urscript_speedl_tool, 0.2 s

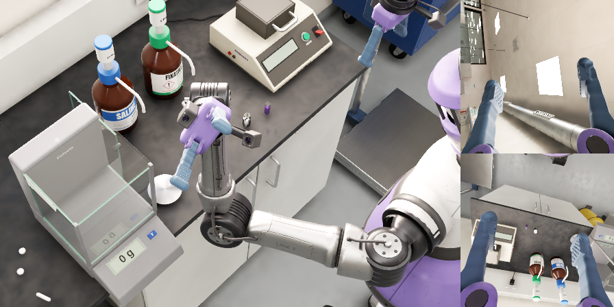R 336 1031 912, 0 100 0, -70 0 -71, 100. L -21 858 537, -6 -52 -85, 55 -73 41, 100. Camera 1541, 2 85 53, 100 -3 0

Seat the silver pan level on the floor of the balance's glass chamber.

speedl(in_tool([0.000, 0.000, 0.000, 0.00, 0.00, 0.00]), a=5) # right
rq_move(0) # right
speedl(in_tool([0.007, 0.163, -0.176, -1.85, 0.25, 1.48]), a=5) # left
rq_move(0) # left
